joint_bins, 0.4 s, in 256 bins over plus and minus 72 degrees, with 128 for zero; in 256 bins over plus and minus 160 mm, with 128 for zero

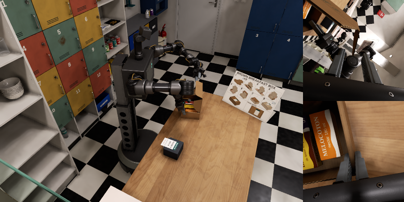R joints 99 6 -121 126 -69 -27 26, 441 -102 61, 35 0 -94, 2 -100 0, 9. L joints 77 55 -100 101 6 43 8, 526 151 244, 2 -100 -3, 43 -2 90, 35. Torso joints 761. Base. Camera 474 -1444 1305, -18 75 -64, 98 20 -3

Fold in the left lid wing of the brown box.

128 128 128 128 128 128 128 0 133 124 128 105 104 141 163 107 128 128 128 128
